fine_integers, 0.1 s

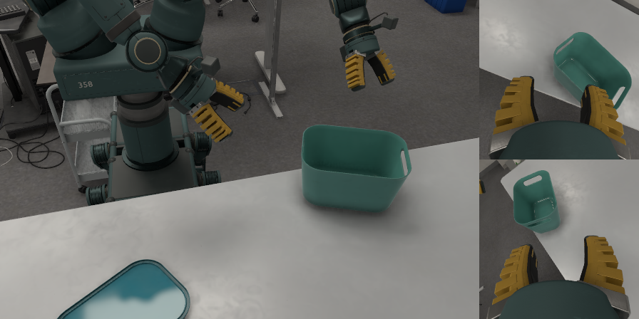R 533 198 981, 27 71 -64, 88 -45 -12, 61. L 433 540 961, 71 14 -69, 28 -95 10, 61. Camera 1169 89 1459, -73 15 -67, 19 98 0
53270,19839,98060,-21221,-12205,-8843,6143,43283,53970,96073,-28255,-4716,-12261,6138

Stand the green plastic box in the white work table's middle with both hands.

54635,24664,96660,-22179,-11059,-8802,6004,45775,54699,95073,-28020,-6302,-11495,5999
